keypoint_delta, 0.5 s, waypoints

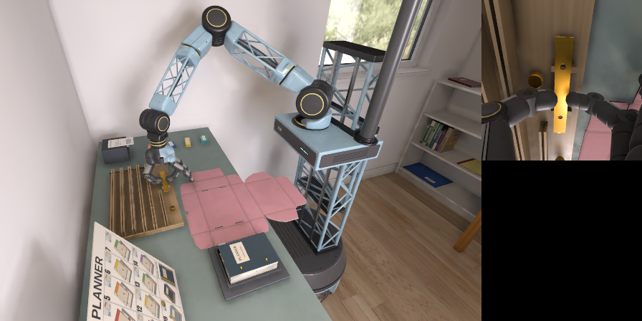R -302 695 880, 0 100 -1, 93 0 37, 10, tips 0 -18 157, 30 110 168, 0 15 160, -30 110 168. Base. Camera 717, 2 55 84, 100 -3 0

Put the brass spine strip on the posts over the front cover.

R505444495508500505490500496t500501500i500500500m500496499r500500500
